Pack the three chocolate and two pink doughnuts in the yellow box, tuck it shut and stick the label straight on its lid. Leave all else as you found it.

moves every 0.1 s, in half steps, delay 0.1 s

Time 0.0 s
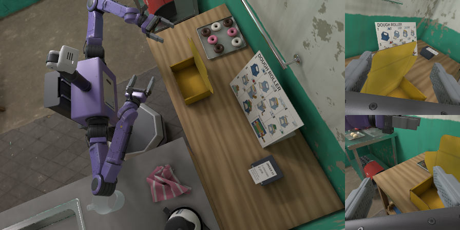C569 R415769389527520594596489475094e371772259 L446762443585514450451488414094e334777517

hold
R508514500493506503500 L504514519501494506500
R518536500484516509500e502474511 L510534547502484517496
R531556501474524515500e506458518 L516554575504474528500
R536566502469530518500e511448525 L520564593505468534497
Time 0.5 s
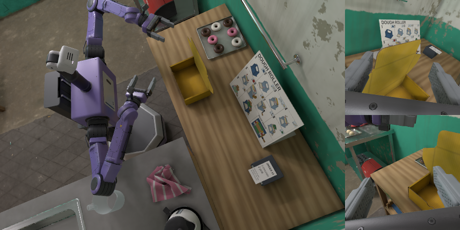C569 R417773388532527591595490470094e372769260 L448766448587520455458486411090e333779517

R541570501467534517500e517444533 L521568597506464536500
R541572499467534517500e522444538 L520570599506464536500
R541572499467536517500e531444546 L517570598506464536500
R539572501469536520500e537444552 L517570598506464536496
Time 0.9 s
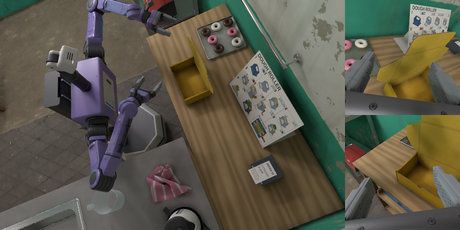C569 R423783389542544580590492457094e374762264 L450775461588536471476482405087e332780517

R537572507471536520500e541440563 L517568598506464536500
R534574512472536522485 L517568598506464536500
R531574515474534523500 L515568598506466536500
R529574519476534523483 L513570597506466536495
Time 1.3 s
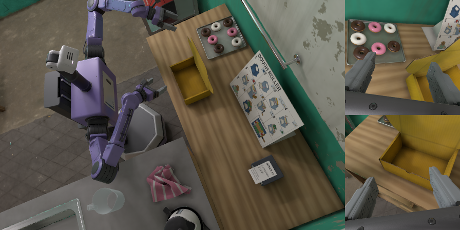C569 R429795390550560562581494441079e380753273 L453786477583554489498483402083e333778517

R525572524480534524500 L513568597508466537500
R524572528482534525487 L511568597508464537500
R523574534484536527500 L511566597508464535500
R521574535484536527487 L511566597507464534496
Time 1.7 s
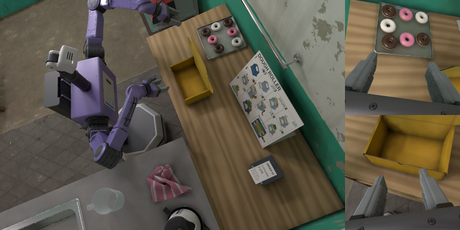C569 R433808394550575543567497426053e388743292 L455798494570571508522489403078e338773515

R520576539484536527500 L511566597507466534500
R519576541486536527500 L509564594506466536500
R515562534489530522500 L507552576505472530500
R510538521493520515500 L504532546
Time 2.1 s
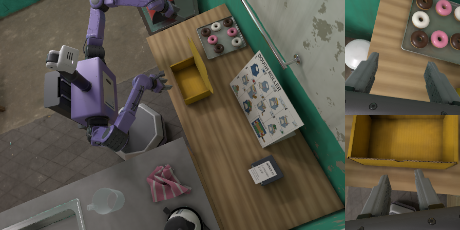C569 R436818400546584529554500416040e394741305 L457808508555581520538497408074e343769513

hold
hold
hold
R498500500
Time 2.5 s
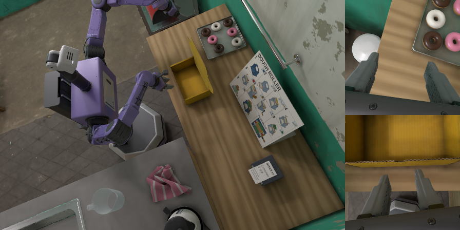C569 R437822401544587524548500412040e397742312 L457810512549584524544500410074e347766511

B501500499
B510500493
B525500484
B542499473
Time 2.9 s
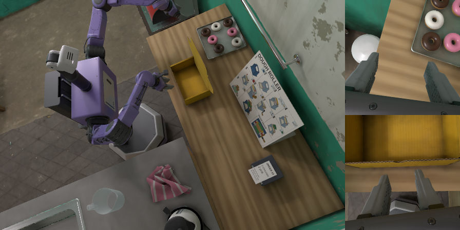C569 R438821401544586523548499412040e398742312 L460810511550584523543500410074e349766511

R513506499 L515508499 B553498465
B558498461
L505502497 B557498464
B548499470
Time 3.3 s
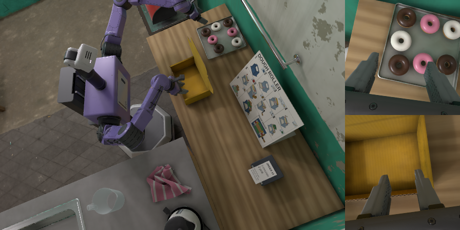C569 R462822391546587519539500408040e410742308 L494811499551584519534500406074e379766510

B534499478
L494496501 B516500489
L491494502
hold
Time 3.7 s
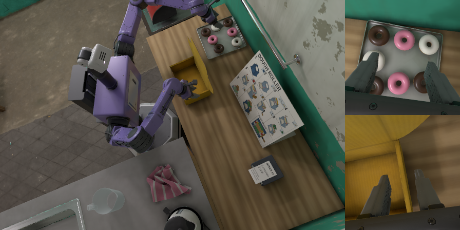C569 R474822385547587517534500406040e420742303 L511811491552584516529500404074e402766508

hold
hold
hold
hold
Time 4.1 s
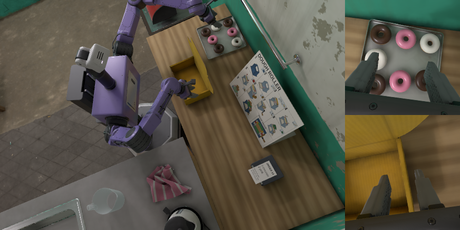C569 R473822385547587517534500406040e420742304 L510811491552584516529500404074e401766508

hold
R494528499
R493560496500498500496
R489590493
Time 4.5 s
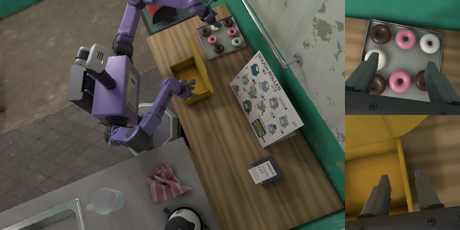C569 R472825385547587517534500406036e421743304 L510810491552584516529500404074e401766508

R489592493
R489568495
R492538498
hold
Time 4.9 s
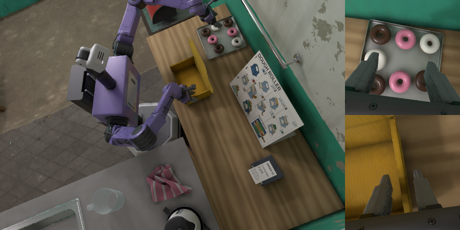C569 R471836385547587517535500406036e424745306 L510811491552584516529500404074e401766508

hold
hold
R500500500500500500475
hold
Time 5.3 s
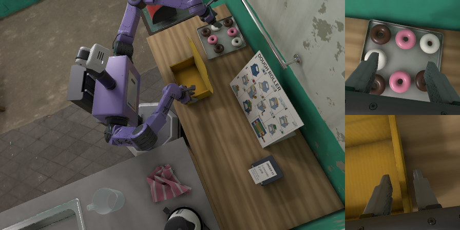C569 R471837385547587517535500406034e425746306 L510810491552584516529500404074e401766508

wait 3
R500500498500500500497
R500500498500500500497
R500500498500500500497
R500500500500500500497
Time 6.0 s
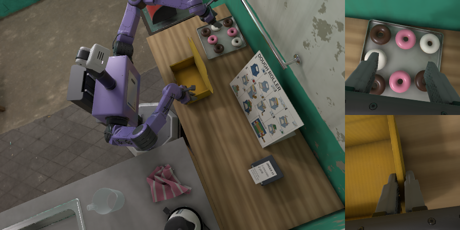C569 R471837385547587517535500406014e425746306 L510810491552584516529500404074e401766508

R500500500500500500497
R500500500500500500497
R504500491500500500497
R513500472500500500497
R523500446500500500506
R535500420
R543500401
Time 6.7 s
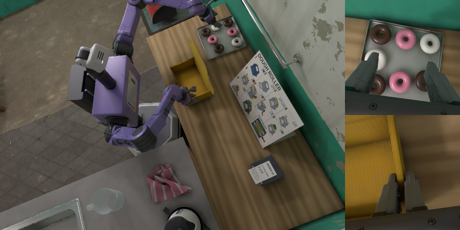C569 R472837382547587517535500406014e424746303 L510811491552584516529500404074e401766508

R545498393e467512421
R544498399
R536498414
R527500436
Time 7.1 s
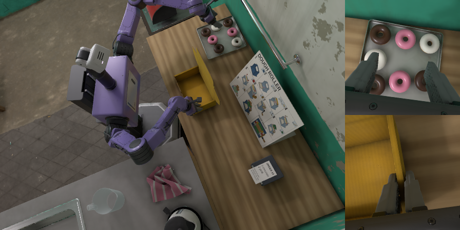C569 R479837366547587518536500407014e420748291 L510810491552584516529500404074e401766508

hold
R508500483
hold
hold
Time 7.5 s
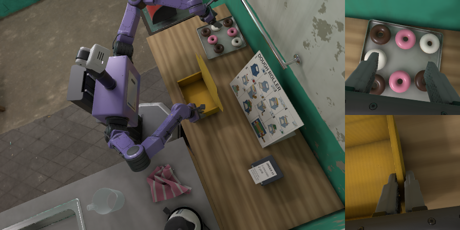C569 R482837358547587518535500406014e417750285 L510810491552584516529500404074e401766508

hold
R498500500500500500521 L511514515500486498500
R498492500 L522526532500470498500
R494456499 L532540546502458498500
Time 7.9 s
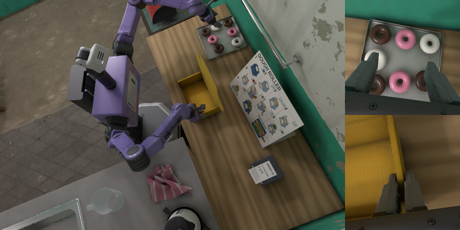C569 R482837358547587518535500406025e417750285 L510811491552584516530500405074e402766508

R493416496 L536544549502452498500
R494400490502492498500 L536544549503452497500
R498412483507482495504 L534542549503452497500
R508436475512470492500 L535542551503452497500
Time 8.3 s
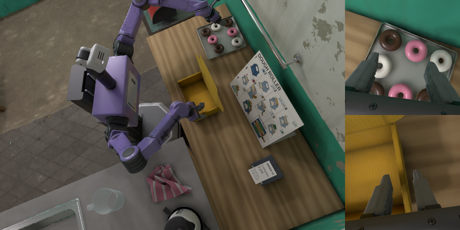C569 R482828357547587518536500407035e412748283 L516817499547583529552501414074e409765504

R520458468516462491500 L536542549503452497500
R525468465516456491500 L536544549503452497500
R526474465519454490504 L534544549503452497500
R525474465517454489500 L534542549503452497500
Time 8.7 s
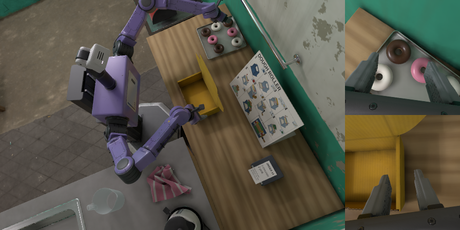C569 R483819353546583533552505415039e406754272 L521824507539582541572500431074e418766498

R524476467519454490503 L532540546503454497500
R523476464517454489500 L523530532502466498500
R523476464519454490500 L514518518
R521476464517454488500
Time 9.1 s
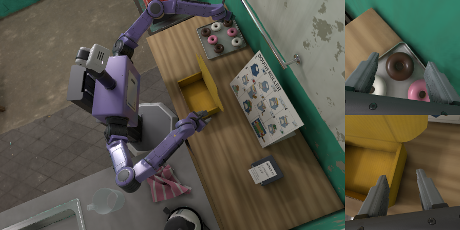C569 R487815348539576551572509431046e403765264 L526831514529581551587500451074e428771489

R521474464519454488505
R519474463517454488500
R521474462519454490500
R521474462519454490500
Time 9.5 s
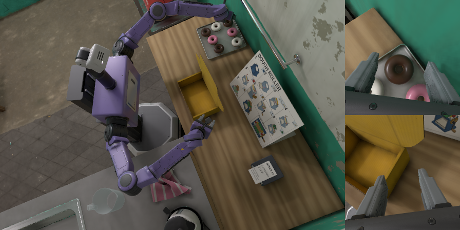C569 R490811342529569567587510452051e403773261 L527831515527581552589500454074e430772488

R519474461519454490505
R519474463519452488500
R517474463517452488500
R519474461517454488500
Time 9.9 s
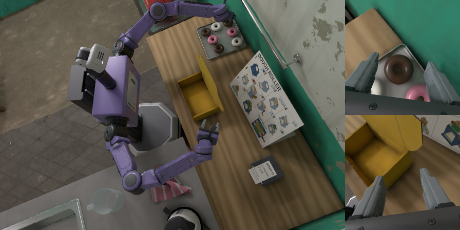C569 R493807335514560579597509476056e407776262 L527831515527581552589500454074e430772488

R517474461517454488505
R518474459519454490500
R515476462519456490500
R513482472514468493500
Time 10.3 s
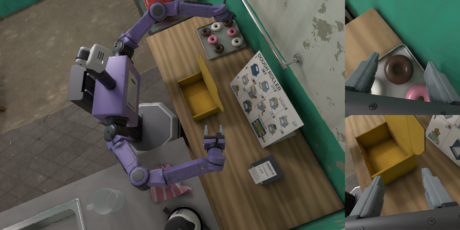C569 R497803328494551586600503505061e418777269 L527831515527581552589500454074e430772488

hold
hold
R498498500 L498498500
hold
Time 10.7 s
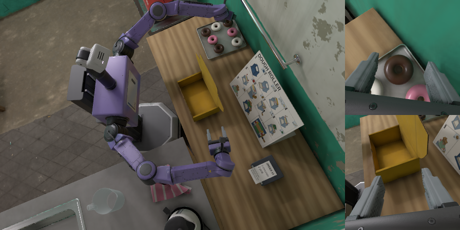C569 R498801326486547587599500516061e422777272 L527831515527581552589500454074e430772488

hold
L500540500500506500500
L498576500498510500500
L498600500498512500500
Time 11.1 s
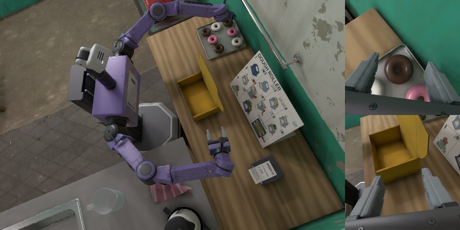C569 R498801326486547587599500516061e422777272 L527832515527581552588500453074e429772488

L498592500
L500560500
L500530498
hold
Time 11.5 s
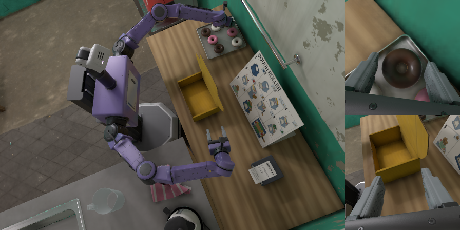C569 R498801326486547587599500516061e422777272 L527847515530581550586500449074e430778490

L498502500500500500491
hold
hold
L500500500
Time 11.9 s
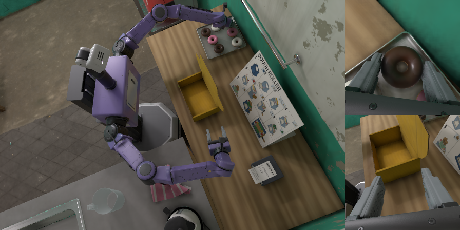C569 R498801326486547587599500516061e422777272 L527848515530581550586500449065e430779490

L500500500500500500490
hold
hold
hold
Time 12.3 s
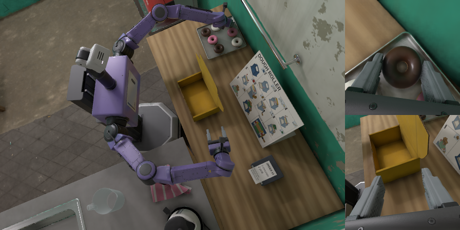C569 R498801326486547587599500516061e422777272 L527848515530581550586500449059e430779490

hold
hold
L498454498
L495414493
L476394472500504498500
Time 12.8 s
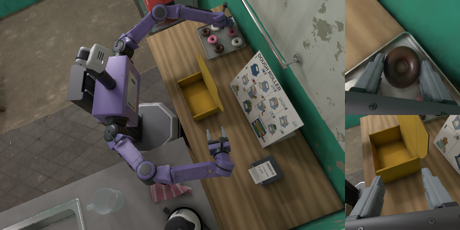C569 R498801326486547587599500516061e422777272 L527847515530581550586500449056e430778490

L450408448500508500500
L425438423500512500500
L411460406500514502500
L401474395500516502500
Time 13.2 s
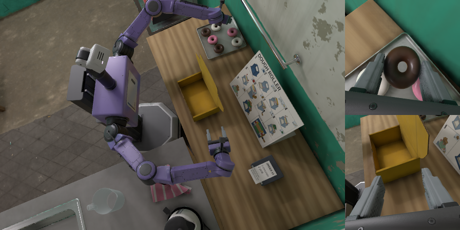C569 R498801326486547587599500516061e422777272 L519831507533581549584499445056e420767496

L398478389500516502500
L396480388500516502500
L396480388500516502500
L396480390500516502500
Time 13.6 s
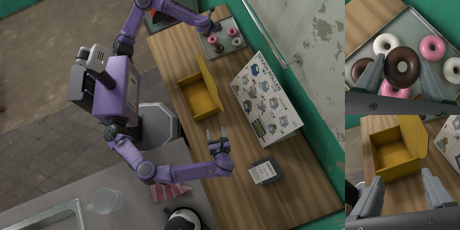C569 R498801326486547587599500516061e422777272 L504827490537581546578500438056e410762501

L396478388500516502500
L396476388500516502500
L396474388500516502500
L398472389500518502500
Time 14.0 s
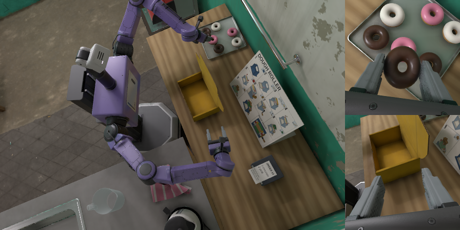C569 R498801326486547587599500516061e422777272 L488824472541581542572500431056e403758502

L398470389500518502500
L399468387499518504500
L401468387499518504500
L409472385499518504500
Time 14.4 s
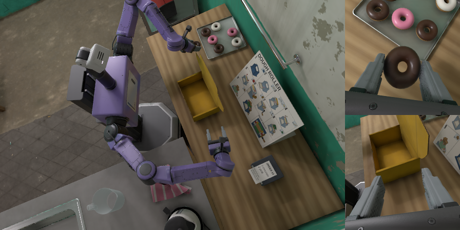C569 R498801326486547587599500516061e422777272 L474819457544581539566500425056e401754501

L423476386500518502500
L451484382500516502500
L478494380498516502500
L514506374498516502500
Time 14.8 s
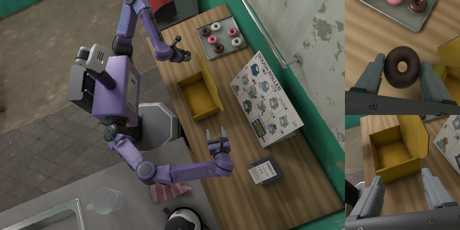C569 R498801326486547587599500516061e422777272 L461815437547581534558501419056e406746491

L542516370498516502500
L563522367498516502500
L574524365498516502500
L578526366498516502500
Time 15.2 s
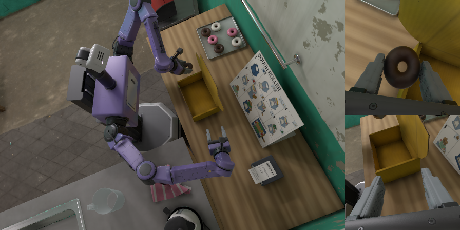C569 R498801326486547587599500516061e422777272 L466817417549582530551501414056e419744474

L580526366498516502500
L580528366498516500500
L580528364498516500500
L580528364498516500500e546540379
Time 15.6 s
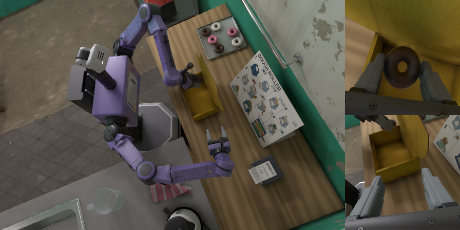C569 R498801326486547587599500516061e422777272 L477820400550582527545501411056e427746461

L575526371498516500500
L554520406498512500500
L531512446
L511504478
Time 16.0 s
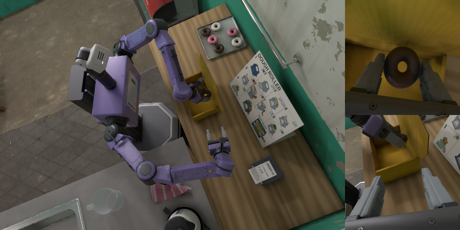C569 R498801325486547587599500516061e422777272 L489824380552583523538501408056e434752443

hold
hold
hold
L502538498498502500500
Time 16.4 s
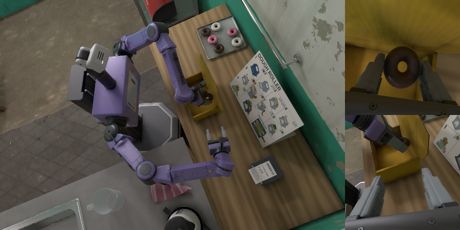C569 R498801326486547587599500516061e422777272 L490825377552583521537501407056e434754440

L500574500
L500606502
L500610500498502500500
L500596500
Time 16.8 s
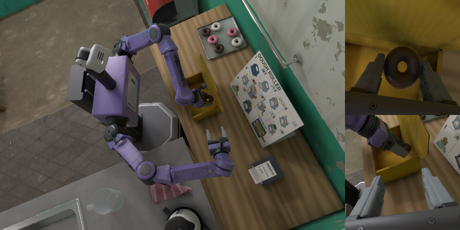C569 R498801326486547587599500516061e422777272 L490833377552583521537500407056e437757440

L498578500
L498548500
L498526500500500500515
L500508500
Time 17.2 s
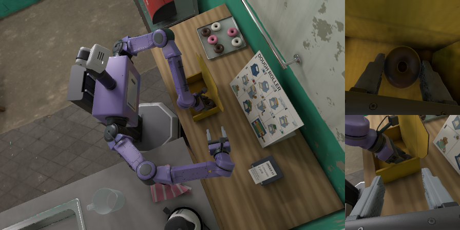C569 R498801326486547587599500516061e422777272 L490847377553583520536499407056e440764438

hold
hold
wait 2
L500452500
L500406502
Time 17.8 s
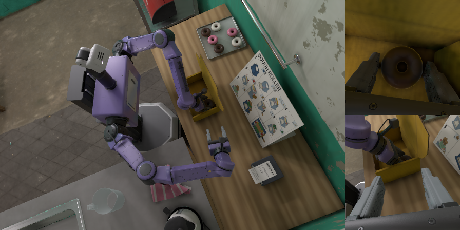C569 R498801326486547587599500516061e422777272 L490848377553583520536499407071e440765438

L499364504
L493360513
L480386545500496500500
L463422582500494500500
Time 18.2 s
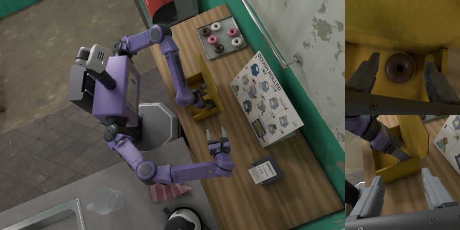C569 R498801326486547587599500516061e422777272 L490829378553583520536499407071e435754443

L449452616500490500500e456448603
L441468634502490500500
L437476642502488500500
L435478641502488500500
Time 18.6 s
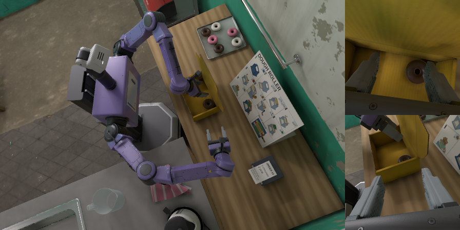C569 R498801326486547587599500516061e422777272 L484820392552583521539499408071e430748456

L435480641502486500500
L435480643502486502500
L434480645502486502500
L436480645502488500500
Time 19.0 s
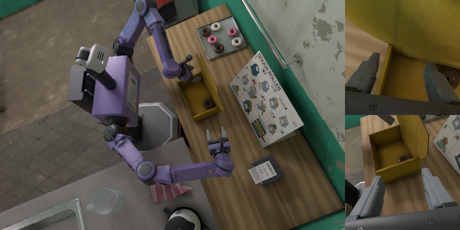C569 R498801325486547587599500516061e422777272 L474817414551582525545499411071e419745475

L443480643502488500500
L454482639502486500500e402548613
L478484632502484500500e425572602
L506490627502482500500e445580586
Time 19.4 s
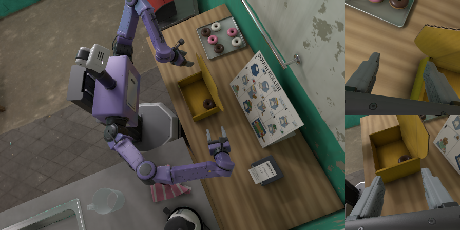C569 R498801326486547587599500516061e422777272 L465813437550582528550499414071e404749495

L542494622502478500500e468568558
L572500617502476500500
L596506610502476500500
L610514603502476498500
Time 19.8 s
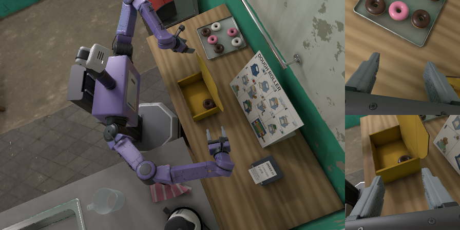C569 R498801326486547587599500516061e422777272 L471812458546582534560499420071e397761507

L618524595504480499500
L624532588504482499500
L627538580502484498500
L631544575502484498503
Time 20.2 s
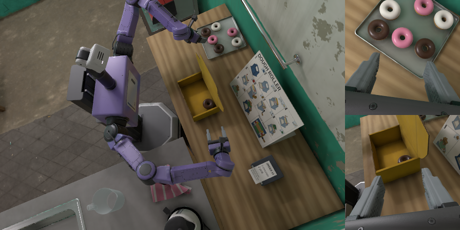C569 R498801326486547587599500516061e422777272 L489815472541582539569501427071e404762504

L631548573502484498500
L633550572503486497500
L633550572501486496500
L632550569501488496500
